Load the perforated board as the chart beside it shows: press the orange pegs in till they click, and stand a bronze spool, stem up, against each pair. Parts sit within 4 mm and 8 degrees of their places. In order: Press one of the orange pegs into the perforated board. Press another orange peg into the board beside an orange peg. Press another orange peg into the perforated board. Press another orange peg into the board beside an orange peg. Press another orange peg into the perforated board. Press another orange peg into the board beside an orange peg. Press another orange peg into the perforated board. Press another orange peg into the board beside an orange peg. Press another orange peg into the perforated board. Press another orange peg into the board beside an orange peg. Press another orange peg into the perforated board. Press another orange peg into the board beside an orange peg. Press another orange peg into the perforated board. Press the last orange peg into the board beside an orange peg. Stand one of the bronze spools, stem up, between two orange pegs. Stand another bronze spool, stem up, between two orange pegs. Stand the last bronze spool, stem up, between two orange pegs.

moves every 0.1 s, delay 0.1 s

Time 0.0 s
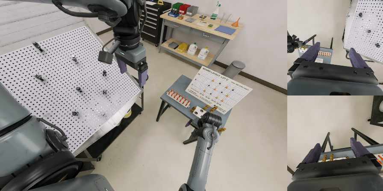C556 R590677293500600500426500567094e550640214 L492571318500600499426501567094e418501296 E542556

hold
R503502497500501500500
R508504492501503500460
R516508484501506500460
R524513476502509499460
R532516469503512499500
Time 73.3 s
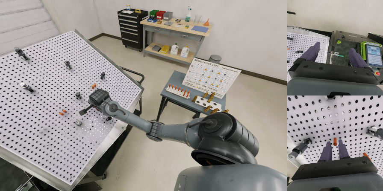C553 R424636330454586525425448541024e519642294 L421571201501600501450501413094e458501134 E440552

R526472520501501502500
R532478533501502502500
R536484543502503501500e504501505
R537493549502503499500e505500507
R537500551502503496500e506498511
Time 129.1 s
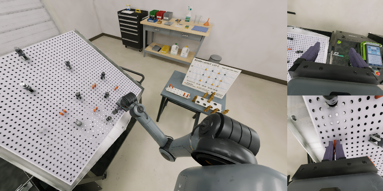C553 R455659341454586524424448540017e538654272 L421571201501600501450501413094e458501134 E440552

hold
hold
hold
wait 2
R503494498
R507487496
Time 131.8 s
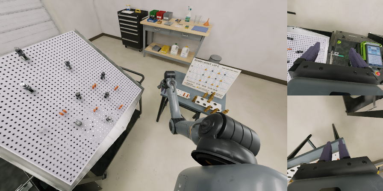C553 R554675396498600507426494567024e557647306 L421571201501600501450501413094e458501134 E440552

R555506514495503499500
R549504511497502499500
R539503509498501499500
R531503507498501499500
R521503506499501499500
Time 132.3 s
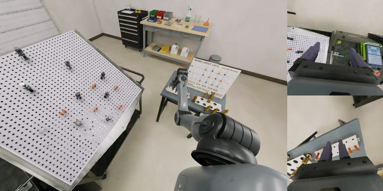C553 R580678403500600500429500570024e565642315 L421571201501600501450501413094e458501134 E440552

R512503504
R505502502
hold
hold
hold
B505500503
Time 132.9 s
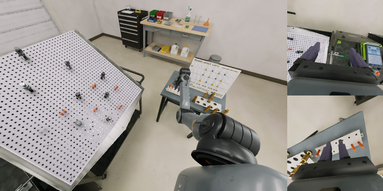C553 R582679404500600500429500570024e567641316 L421571201501600501450501413094e458501134 E440552

B517500511
B531499521
B539499526
B537499524
L501500499 B524500515
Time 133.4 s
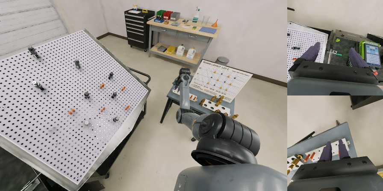C553 R572678406500600500428500569024e556640319 L415570201500600501452501412094e452500134 E440552

hold
hold
hold
hold
hold
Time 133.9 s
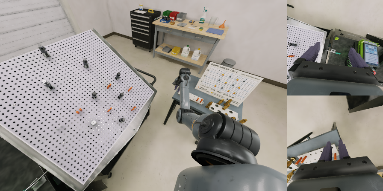C552 R583678403500600500430500571024e566640315 L420571202501600501450501414094e456500134 E440552

hold
hold
hold
R504496504500499500500
R511493508500498500500
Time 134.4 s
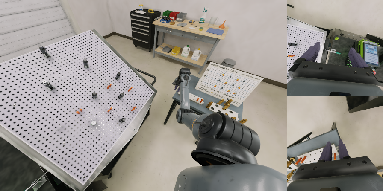C552 R582678403500600500429500571024e567640316 L420570202501600501450501414094e456500134 E440552

R520488515500496500500
R526487520499494499500
R531490524500493499500
R534496524501493500500
R530505518501494501500
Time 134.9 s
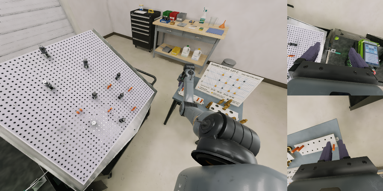C552 R596673413501600500423501564024e574629328 L420571202501600501450501414094e456501134 E440552

R523513513501496500500
R514517507500496500500
R508517503500496500500
R504514502
R501511500
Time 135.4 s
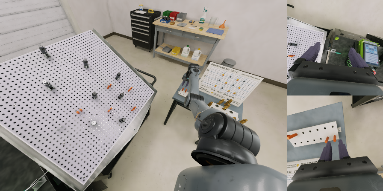C552 R605680418500600500418500557024e579622332 L420571202501600501450501414094e456501134 E440552

R500506500
hold
hold
hold
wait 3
R500508500
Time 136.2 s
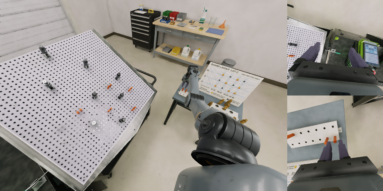C552 R605682418500600500418500557024e579622332 L420571202501600501450501414094e456500134 E440552

R500516500
R500519499
R500518500500500500476
R500513500
R500507500
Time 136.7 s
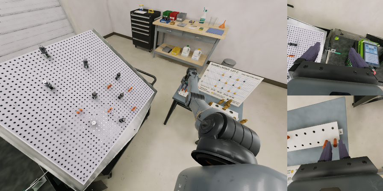C552 R605691418500600500418500557024e579621333 L420571202501600501450501414094e456500134 E440552

hold
hold
hold
hold
R500494500
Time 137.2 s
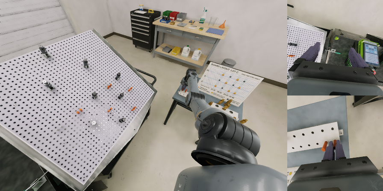C552 R605692418500600500418500557010e579621333 L420571202501600501450501414094e456500134 E440552

R500487500
R496480500
R490474501
R477471502501501499500
R464472503502502499500
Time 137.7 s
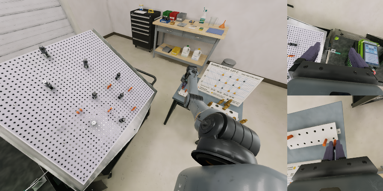C552 R600680419501600501418500558010e576625331 L420571202501600501450501414094e456500134 E440552

R452473503503503499500
R445472504505503499500
R442472504506503500500
R442473503507503501500
R442472501508502501500
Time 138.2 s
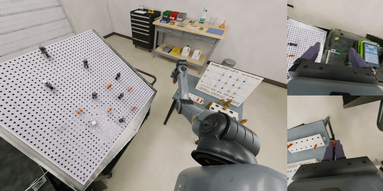C552 R571664420502599511422495562010e563632327 L420571202501600500450501414094e456500134 E440552

R442472498508502502500
R442472496508503503500
R443472493508502503500
R444471490508502504500
R444471487508502505500
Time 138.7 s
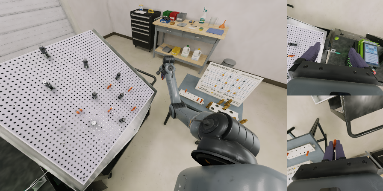C552 R539648417499596527425481563010e553636322 L420571202501600500450501414094e456500134 E440552

R445472484508501505500
R446472481508501506500e483505491
R446473477508501507500
R447473474507500507500
R449475471507499507500
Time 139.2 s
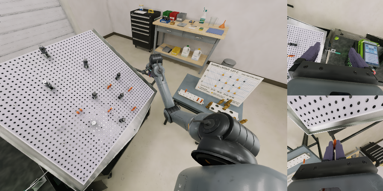C552 R509633406489590542429463561010e546638318 L420571202501600500450501414094e456500134 E440552

R450476468506499508500
R452478464505499509500
R453480461505499509500
R455483457504498509500
R457485454503497509500
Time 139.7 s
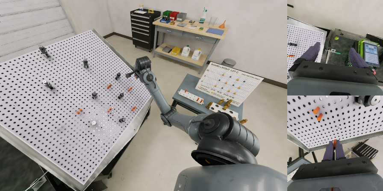C552 R483621385474582550436446555010e542641313 L420571202501600501450501414094e456500134 E440552

R460488451502497509500
R462492449501497508500
R465496446500496507500e496506488
R468500444499495507500e497507487
R472505442498495506500e500507488
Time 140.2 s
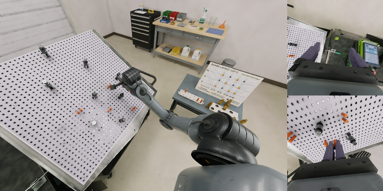C552 R461617352458576549441436549010e540643308 L420571202501600501450501414094e456501134 E440552

R476509441497495505500e502506490
R479514440496495504500
R483519440495495502500
R488523441495495500500
R492528441495494499500
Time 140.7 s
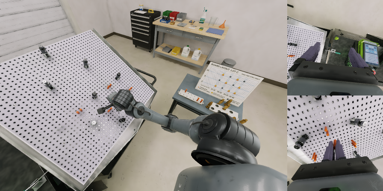C552 R452625322450577541441436549010e543646305 L420570202501600501450501414094e456500134 E440552

R496533444495494497500
R500536447495495496500
R504536454496496495500
R507534461497497494500
R507529470498497494500
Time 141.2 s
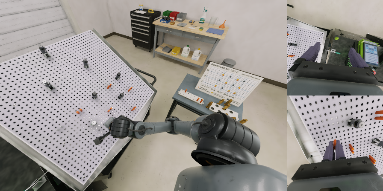C552 R452643295453583531432444548010e549648303 L420570202501600501450501414094e456500134 E440552

R506524479498497495500
R502519489
R499516496
R497512501500500499500
R496509503
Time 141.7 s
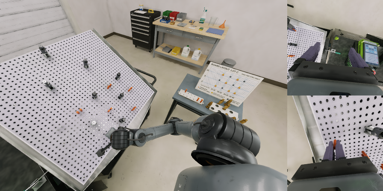C552 R453653289457586528428449547010e551648302 L420570202501600501450501414094e456500134 E440552

R497505502
R499502501
hold
hold
hold
hold
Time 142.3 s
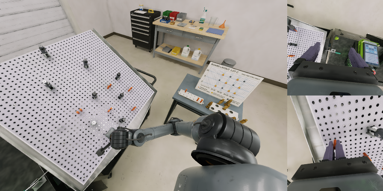C552 R452654289457586528428449547010e552648301 L420570202501600501450501414094e456500134 E440552

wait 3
R498504501
R496508502
R495509502
R495508502
R495509503
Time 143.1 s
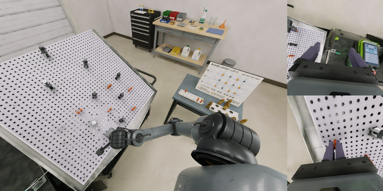C552 R450658290457586528428449547010e552649301 L420570202501600501450501414094e456500134 E440552

R495509503
R497506502
R500500500
hold
hold
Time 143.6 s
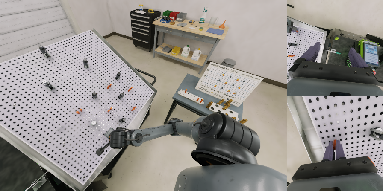C552 R450659291457586528428449547010e552649301 L420570202501600501450501414094e456500134 E440552

R500500500500500501514
hold
hold
hold
hold
hold
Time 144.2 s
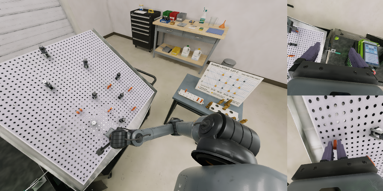C552 R450659291456586528429448547024e552649301 L420570202501600501450501414094e456500134 E440552

hold
hold
R503494498
R506487496
R507485496
R506485499
